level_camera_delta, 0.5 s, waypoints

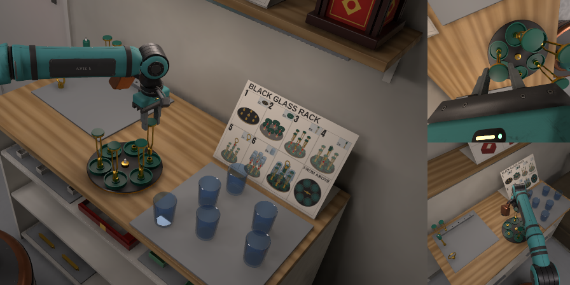R -106 880 1148, 0 100 0, -69 0 -73, 39. Base. Camera 1064, 7 63 77, 99 -11 0

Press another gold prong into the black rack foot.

R500508501501500500490 B500500500
